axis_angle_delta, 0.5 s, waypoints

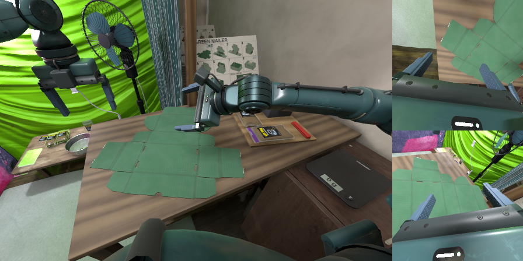R 483 -77 189, 64 61 -47, 74 -35 57, 110. L 523 176 208, 0 0 -100, 0 -100 0, 110. Base. Head -14 41. Camera 111 -21 433, 73 -19 -66, -25 -97 0

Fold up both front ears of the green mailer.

right position: -6.8 -2.4 -6.0; rotation: -0.45 0.86 -0.25 33.5
left position: 0.0 0.0 0.1
base: 0.0 0.0 0.0
head: 0.4 -0.2
